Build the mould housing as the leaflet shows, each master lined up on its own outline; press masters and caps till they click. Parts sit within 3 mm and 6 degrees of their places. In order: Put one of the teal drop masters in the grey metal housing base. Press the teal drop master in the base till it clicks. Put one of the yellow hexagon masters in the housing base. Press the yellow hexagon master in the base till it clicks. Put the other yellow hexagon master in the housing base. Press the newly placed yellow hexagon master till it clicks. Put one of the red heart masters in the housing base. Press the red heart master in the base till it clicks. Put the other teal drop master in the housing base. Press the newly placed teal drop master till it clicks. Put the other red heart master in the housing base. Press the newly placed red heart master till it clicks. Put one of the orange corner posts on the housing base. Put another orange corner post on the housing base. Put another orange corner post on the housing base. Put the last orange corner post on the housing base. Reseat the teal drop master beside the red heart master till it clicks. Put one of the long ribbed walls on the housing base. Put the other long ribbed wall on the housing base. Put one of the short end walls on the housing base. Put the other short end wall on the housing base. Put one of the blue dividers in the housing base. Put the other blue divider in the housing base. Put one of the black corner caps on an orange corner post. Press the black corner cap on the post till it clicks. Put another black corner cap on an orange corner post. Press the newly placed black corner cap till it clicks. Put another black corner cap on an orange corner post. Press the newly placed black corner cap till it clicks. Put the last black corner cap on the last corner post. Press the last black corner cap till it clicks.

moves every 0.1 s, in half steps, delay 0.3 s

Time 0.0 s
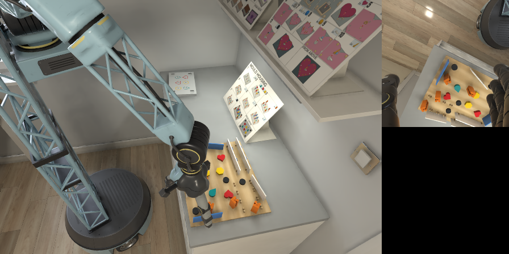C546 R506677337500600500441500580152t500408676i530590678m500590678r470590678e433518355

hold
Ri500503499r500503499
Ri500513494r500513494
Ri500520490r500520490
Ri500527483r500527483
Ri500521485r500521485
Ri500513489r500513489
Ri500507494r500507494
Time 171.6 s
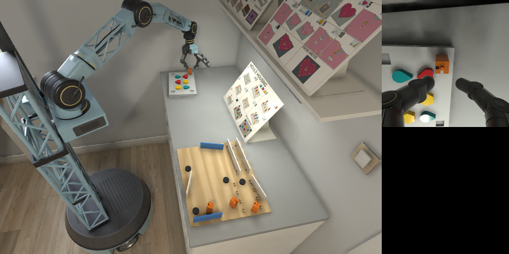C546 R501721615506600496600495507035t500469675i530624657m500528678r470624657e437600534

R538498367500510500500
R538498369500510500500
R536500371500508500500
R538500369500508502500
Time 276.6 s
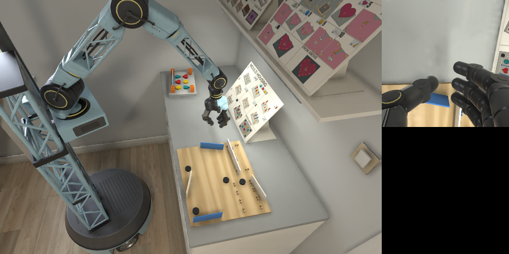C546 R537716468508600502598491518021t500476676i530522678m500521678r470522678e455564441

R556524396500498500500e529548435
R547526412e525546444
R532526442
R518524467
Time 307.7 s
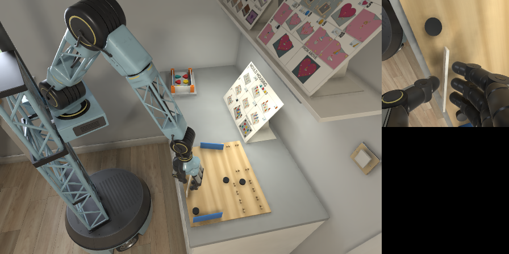C546 R503732386508600499598492484018t500478676i530519679m500520678r470519678e441562401

Rt500505500i500494500m500495500r500494500
Rt500505500i500494500m500495500r500494500
Rt500505500i500494500m500495500r500494500
Rt500505500i500494500m500495500r500494500
Rt500505500i500494499m500495500r500494499
Rt500501500i500498499m500495500r500498499
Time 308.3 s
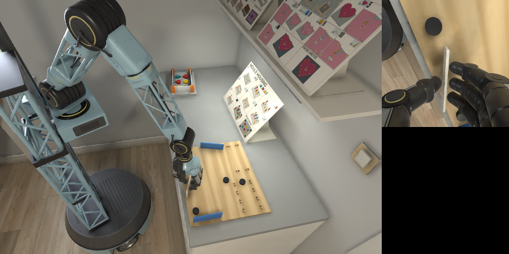C546 R503732386508600499598492484010t500482676i530514679m500515678r470514679e441562401

Rt500504498i500496498m500498499r500497498
Rt500511495i500493497m500496498r500493497
Rt500518491i500490496m500493496r500490496
R500492500t500519491i500489496m500492496r500489496
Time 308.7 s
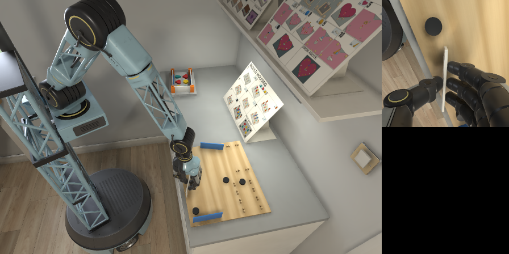C546 R503732386508600499598492484002t500485677i530510679m500510679r470510679e441562401

R500478500
R499460512500498500500
R497446530500494500500
R495440558500488500500
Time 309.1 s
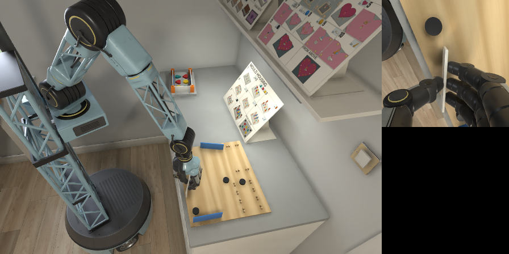C546 R503732386508600499598492484000t500486675i530509678m500509678r470509678e441562401

R492440588500480500500
R492448615500474500500
R491458631500472502500
R490470635502470502500
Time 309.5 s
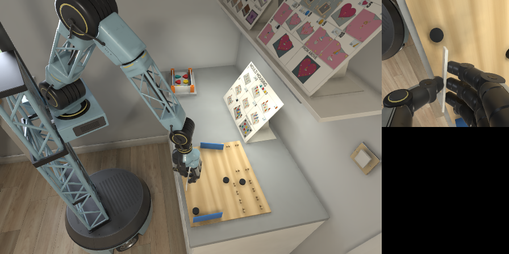C546 R502722391509600499599491488000t500486675i530509678m500509677r470509678e435555405

R490478635502470502500
R487486637502470500500
R489492639500470500500e499490549
R489496639500468500500e503496548
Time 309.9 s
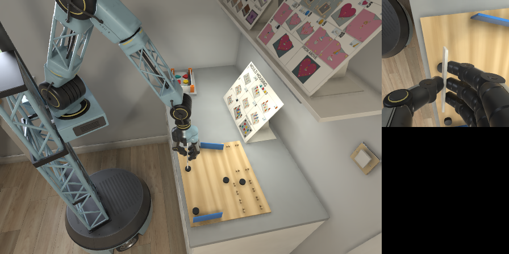C546 R500713416509600500599492507000t500486675i530509678m500509677r470509678e430548418

R489500637502470500500
R489500639502470500500
R489500639502470500500
R489498637502468500500
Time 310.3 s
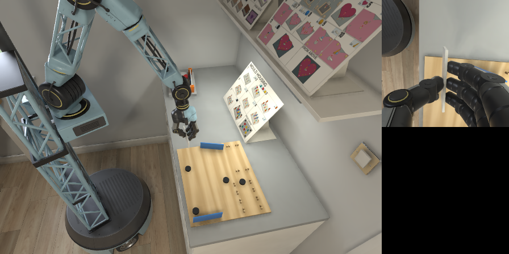C546 R498711444508600501595492529000t500486675i530509678m500509677r470509678e430545430

R489500637502470500500
R489500637500470500500
R489500639500470500500
R489500639500468500500
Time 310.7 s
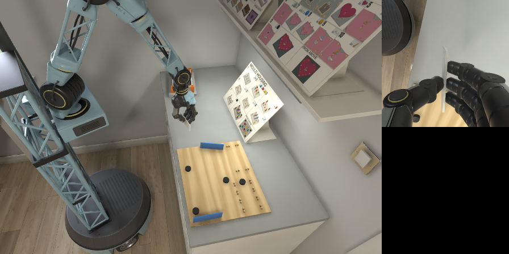C546 R495711469508600503589492546000t500486675i530509678m500509677r470509678e432546441

R487500637502470500500
R489500639502470500500e526524549
R489498639502470500500
R489500637502468500500
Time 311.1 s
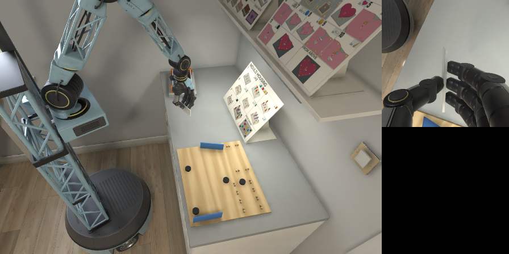C546 R493711500506600505575492566000t500486675i530509678m500509677r470509678e435548454

R489500637502468500500
R487500639500470500500
R489500637500470498500
R489500639502470498500
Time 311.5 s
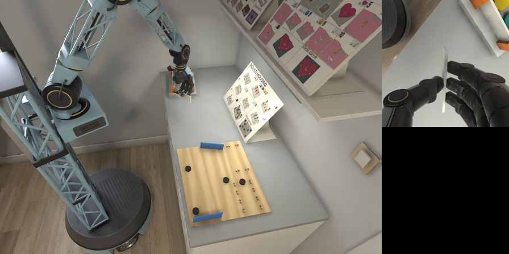C546 R490711528504600506559492580000t500486675i530509678m500509677r470509678e440553465

R489500637502470500500
R489500637500470500500e527552563
R489500639500468498500
R487500639502468498500
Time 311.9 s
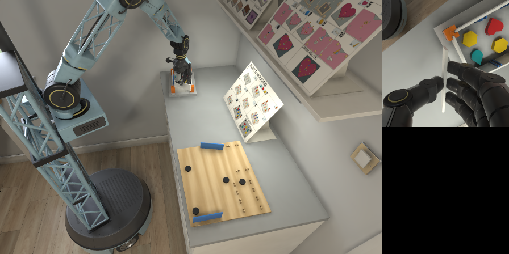C546 R488711552503600507543493590000t500486675i530509678m500509677r470509678e445561479

R487500639502470498500
R488502635502470500500
R488502635502470500500
R491504621502474498500
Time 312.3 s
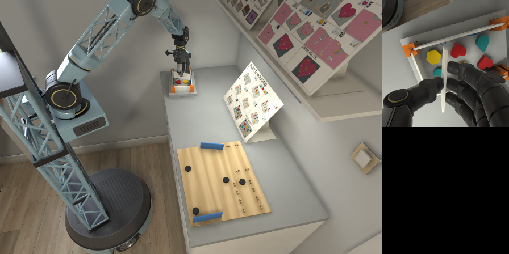C546 R485711584501600507519493598000t500486675i530509678m500509677r470509678e450572493

R491504603502478498500
R494508572502484498500
R497512540500490498500
R500512516
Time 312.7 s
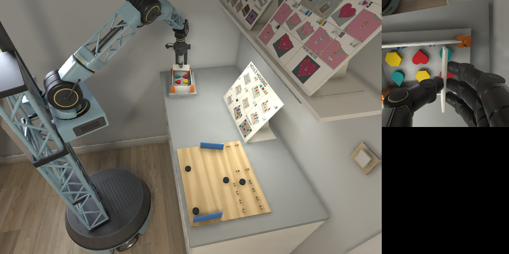C546 R483712610499600508499492600000t500486675i530509678m500509677r470509678e451587509

hold
hold
R500498498502500500500
hold
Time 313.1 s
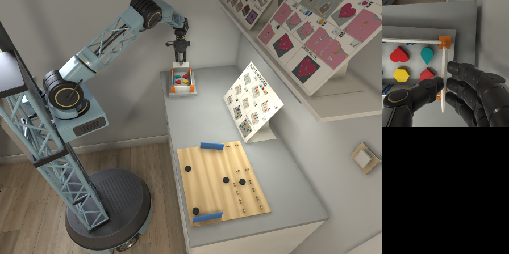C546 R482714621499600507491493599000t500486675i530509678m500509677r470509678e451594517

R500500498
R502504500502500500500
R502508500
R502512500502500498500
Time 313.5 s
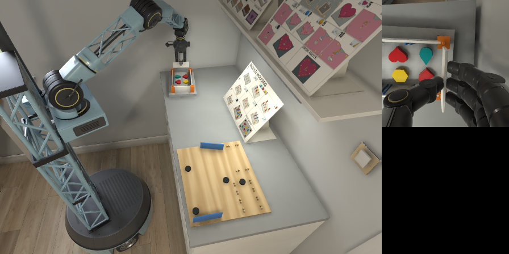C546 R482714621499600508491492599000t500486675i530509678m500509677r470509678e451594516

R500512500
R500508500i500489495m500493497
R500506498
R500506498
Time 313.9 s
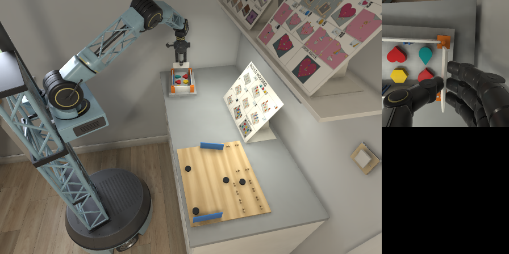C546 R482716621499600509491491599000t500486675i530509678m500509677r470509678e451595516

R500508500e509510498
R500508500e509510498
R502510500e506508499
Re500502502
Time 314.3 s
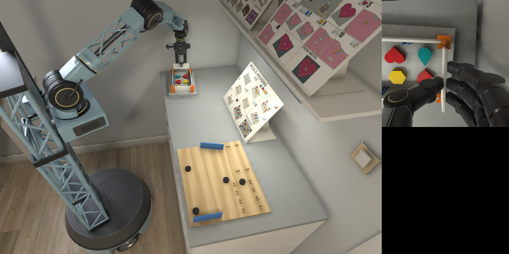C546 R482717621499600509491491599000t500486675i530509678m500509677r470509678e451595516

hold
hold
hold
R498512500
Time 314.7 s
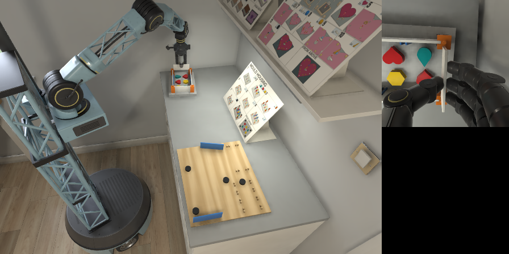C546 R482719621500600510491490599000t500486675i530509678m500509677r470509678e453597516

R500524500
R500536500
R500536500
R498534498
R500526498
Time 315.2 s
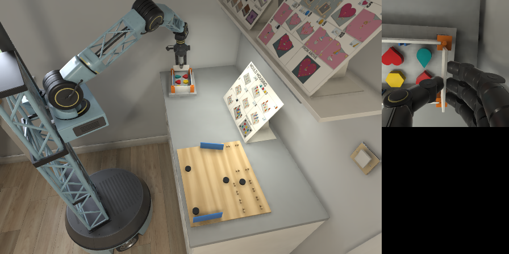C546 R482721621500600509491491599000t500486675i530509678m500509677r470509678e453598517

R502516500
R502506500
hold
hold
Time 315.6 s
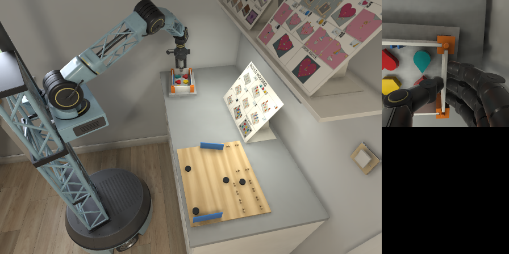C546 R482728621499600509491491599000t500486675i530509678m500509677r470509678e454601518

Rt500514494i500492497m500495498r500492497
Rt500505498i500497499m500498499r500497499
Rt500499500i500501500m500501500r500501500
hold
Rt500499500i500501500m500501500r500501500
Rm500501500r500501500
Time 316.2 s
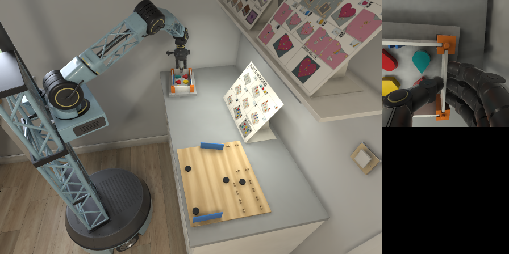C546 R482729621500600510491490599000t500486676i530509678m500510678r470509678e454602518

Rt500497500i500503500m500503500r500503500
Rt500493500i500508500m500507500r500508500
Rt500492499i500509499m500507500
Rt500495500i500506500
Rt500499500i500503500m500503500
hold
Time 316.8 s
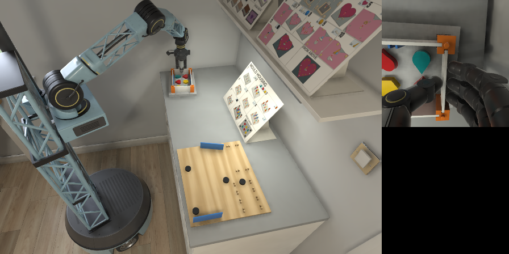C546 R482729621500600510491490599009t500482676i530513679m500514678r470514678e454602519

hold
hold
R500486500
R500470498
R502458492
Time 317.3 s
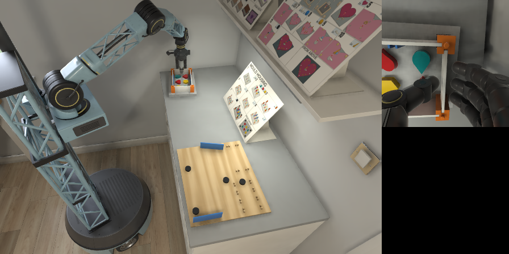C546 R482729621500600510491490599018t500478676i530519678m500519678r470519679e454602519

R504458482
R511464459500502502500
R517476432
R528486402500504500500
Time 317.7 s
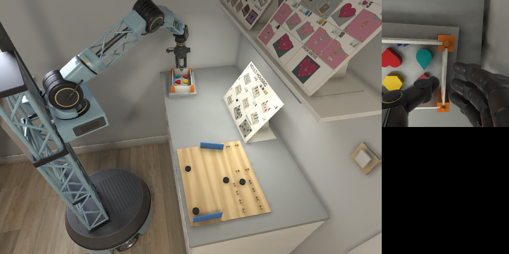C546 R482723620500600510491490599018t500478676i530519678m500519678r470519679e453599517

R532492384500504500500e521450417
R535496373e522454411
R536498369500504502500e520458410
R536500371e516460413
